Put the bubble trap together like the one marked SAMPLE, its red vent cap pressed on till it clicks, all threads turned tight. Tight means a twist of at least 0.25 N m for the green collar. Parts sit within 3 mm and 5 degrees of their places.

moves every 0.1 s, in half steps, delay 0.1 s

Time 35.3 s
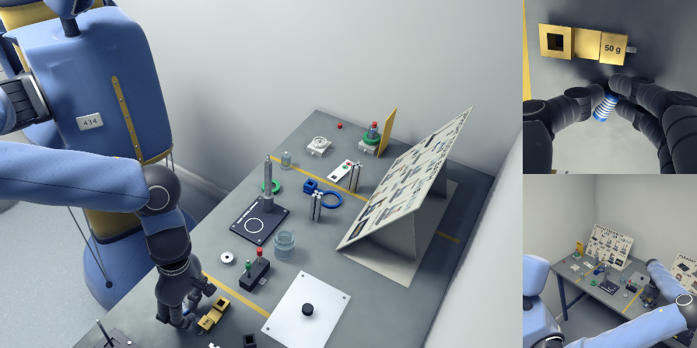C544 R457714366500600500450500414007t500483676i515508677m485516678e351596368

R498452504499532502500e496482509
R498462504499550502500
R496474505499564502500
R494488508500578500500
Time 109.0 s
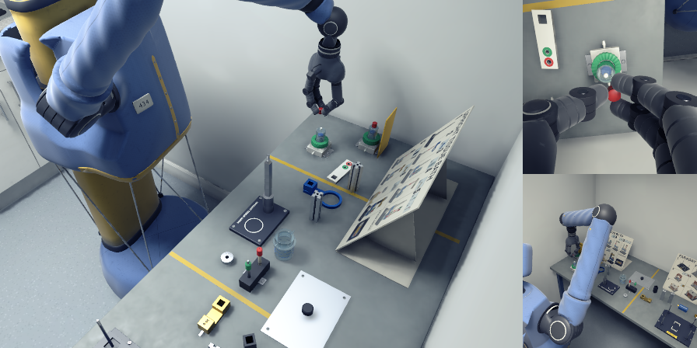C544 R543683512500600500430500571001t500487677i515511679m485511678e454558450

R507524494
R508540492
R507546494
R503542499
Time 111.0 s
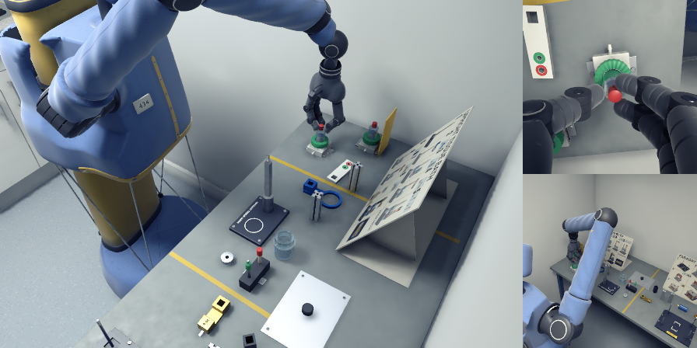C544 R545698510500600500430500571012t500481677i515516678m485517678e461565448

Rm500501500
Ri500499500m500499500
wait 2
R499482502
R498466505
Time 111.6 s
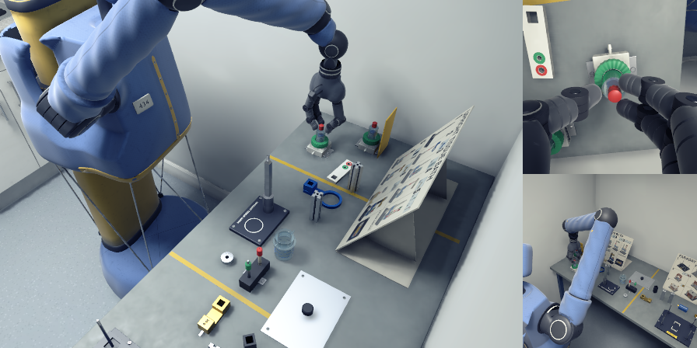C544 R545697510500600500430500571016t500480677i515519678m485518678e461565448

R486464516
R477476527
R475494526
R482510521
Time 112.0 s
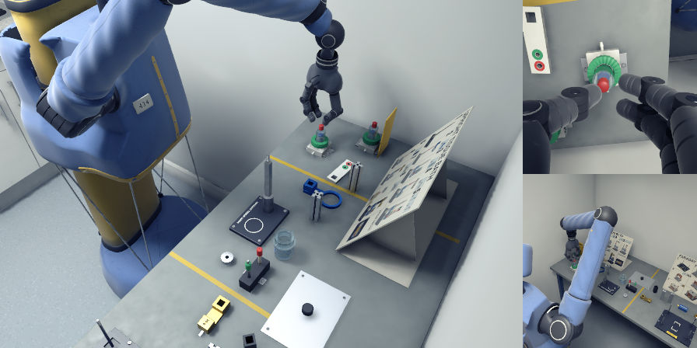C544 R542692513500600500430500571016t500480677i515518678m485518678e458563449

R490516513
R494516508
R496516505
R496522505t500500501
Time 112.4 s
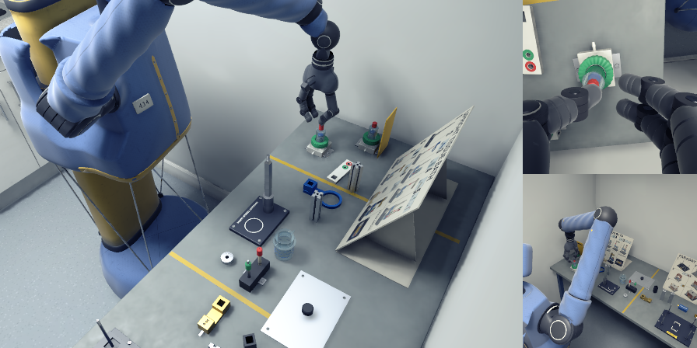C544 R540694515501600499430501571016t500480676i515518678m485518678e459563449

R496526505e514512502
R495528507e515514500
R498528505
R499528502t500500502
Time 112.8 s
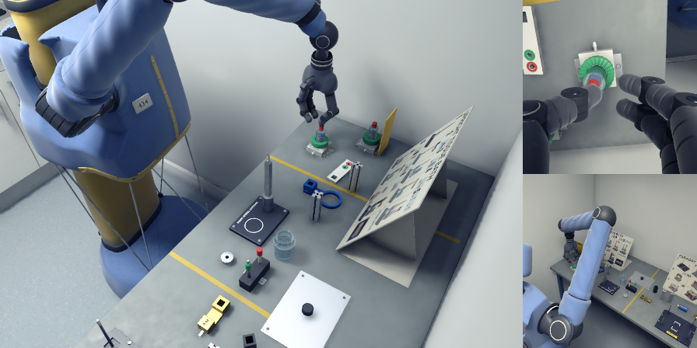C544 R540694515502600498430502571016t500480675i515518678m485518678e459562450

R503528499
R503526499
R500526500t500497504
R499524502t500495504
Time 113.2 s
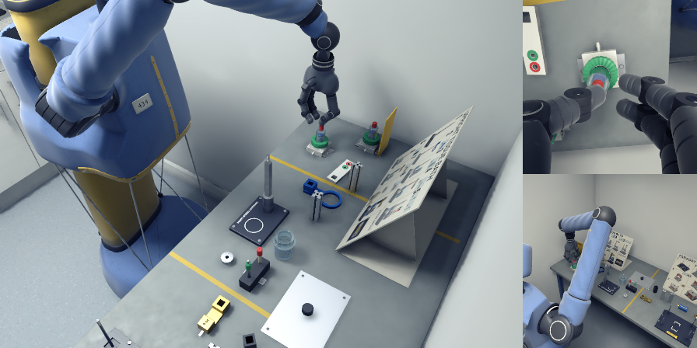C544 R541694514502600498430502571011t500485674i515518678m485518678e459563450

R496512505t500493505
R496500505t500491505
R503490497t500491505
R512486488t500491503
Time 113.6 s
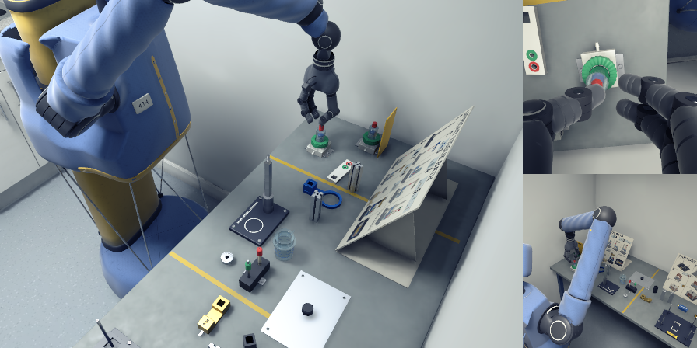C544 R541693514500600499430501571015t500481678i515518678m485518678e459563450

R516496483
R515512485t500502498
R510524491t500504497
R503526499
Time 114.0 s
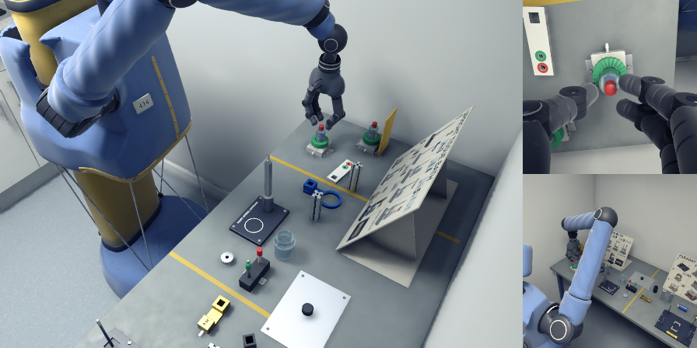C544 R544695510500600500430500571019t500477678i515518678m485518678e460564448

R499516502t500502499
hold
hold
R498498504
hold
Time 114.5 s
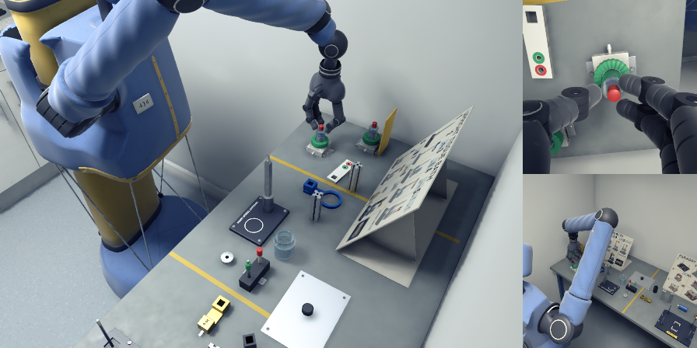C544 R544698510500600500430500571016t500480677i515518678m485518678e461566447

hold
Rt500505500i500495500m500496500
hold
Rt500505500i500495500m500496500
Rt500505500i500494500m500495500
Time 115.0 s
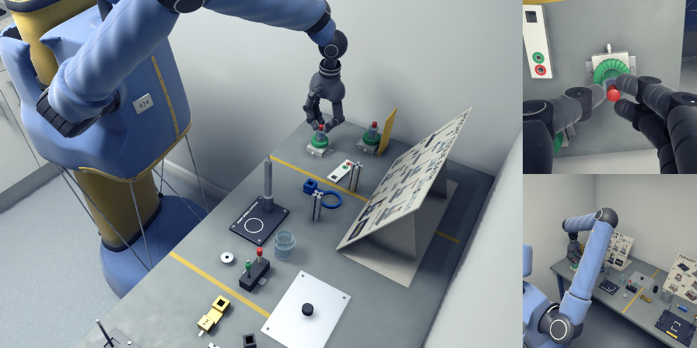C544 R545698510500600500430500571009t500484677i515515678m485515678e461566447

Rt500505500i500495500
Rt500501500i500494500m500495500
Rm500495500
Ri500495499m500495500
Rt500505498i500496498m500498499
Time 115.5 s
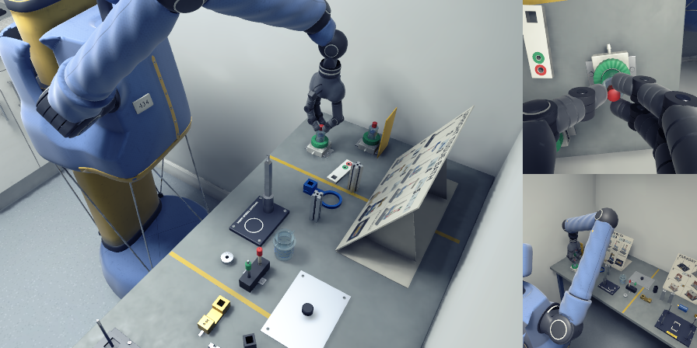C544 R544698510500600500430500571003t500485677i515510679m485511679e461566447

Rt500506498
R499496502t500507498i500496498e501498507
R499492502m500498499
R498490504
hold
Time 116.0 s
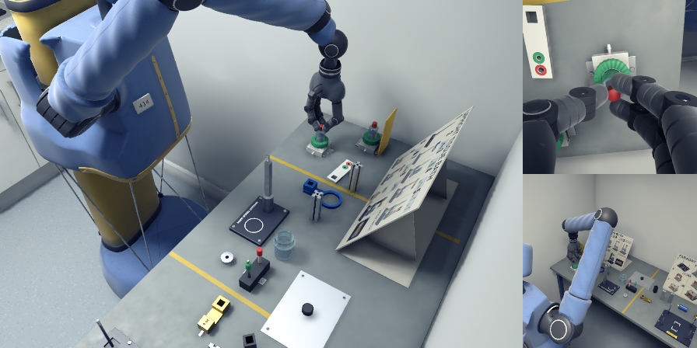C544 R545697510500600500430500571001t500487677i515510679m485511678e461565448

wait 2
Rt500505498m500498499
Rt500502498i500499498m500500499
Rt500498499i500504499m500504500
Rt500495499i500507499m500507500
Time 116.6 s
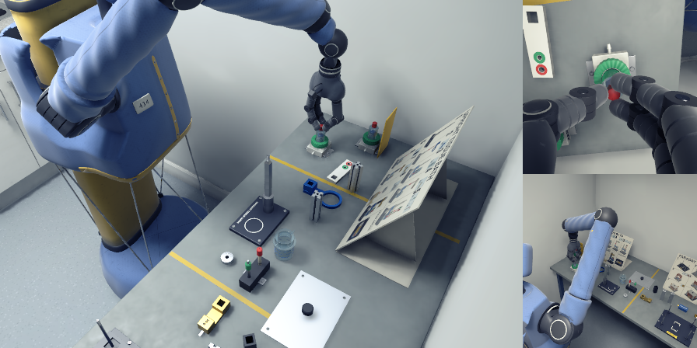C544 R545697510500600500430500571001t500487677i515510679m485511678e461565448

Rt500495499i500507500m500507500
Rt500496500
Rm500502500
hold
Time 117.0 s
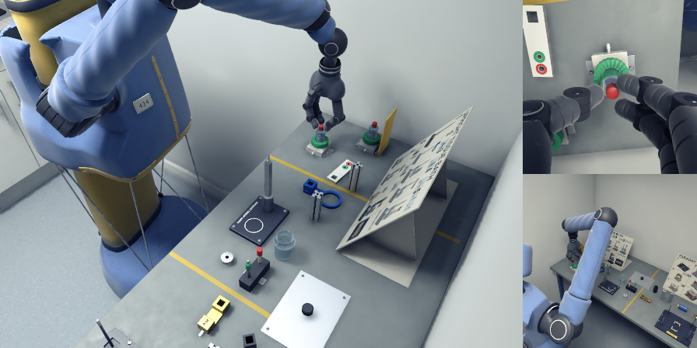C544 R544696510500600500430500571013t500481676i515517678m485517678e461565448

R499496502t500495500i500505500m500504500
R499484502t500487500i500513500m500513500
R499468502
R499444502
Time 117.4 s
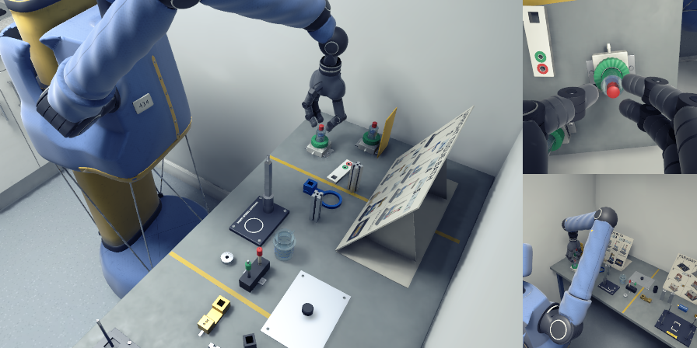C544 R544695510500600500430500571029t500473677i515525678m485525678e460564448

R496426505
R482412507e457460514
R465410511
R455420513
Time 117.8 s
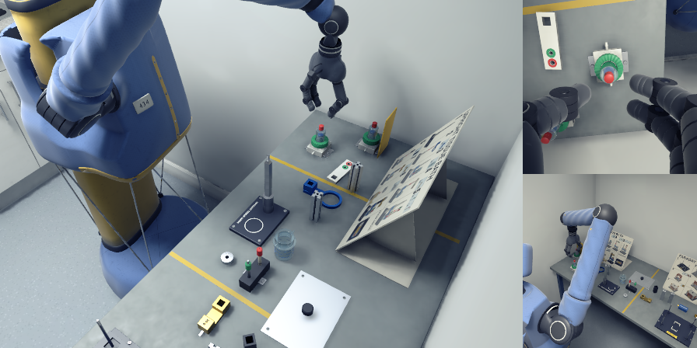C544 R541677511500600500430500571040t500468676i515530678m485531678e450555450

R452436514
R462456512
R474472510
R486486507
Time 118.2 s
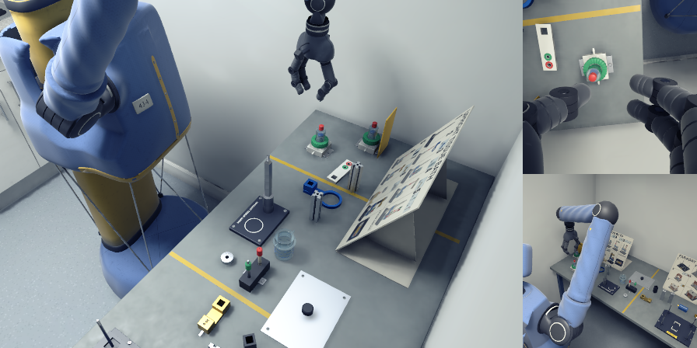C544 R533668513500600500430500571040t500468676i515530678m485531678e443551449

hold
hold
hold
hold
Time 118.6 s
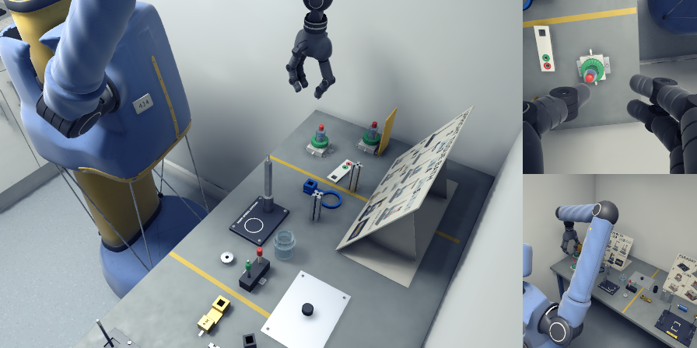C544 R532667513500600500430500571040t500468676i515530678m485531678e442550448

hold
hold
hold
hold
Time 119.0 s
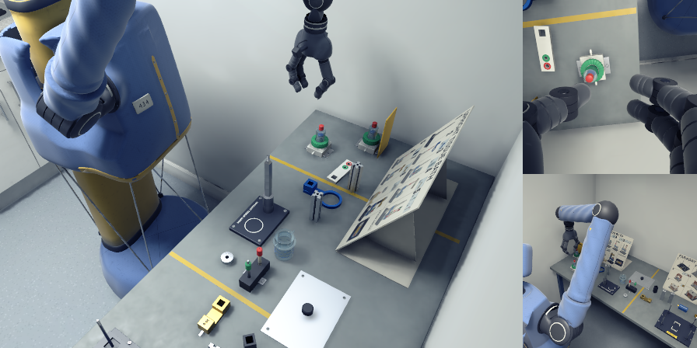C544 R532667513500600500430500571040t500468676i515530678m485531678e442550448

hold
hold
hold
hold
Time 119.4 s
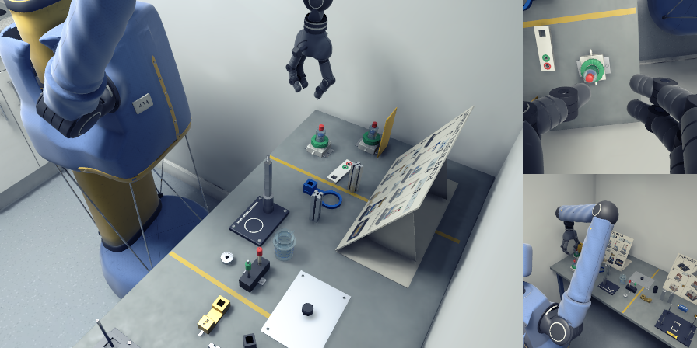C544 R532667513500600500430500571040t500468676i515530678m485531678e442550448

done
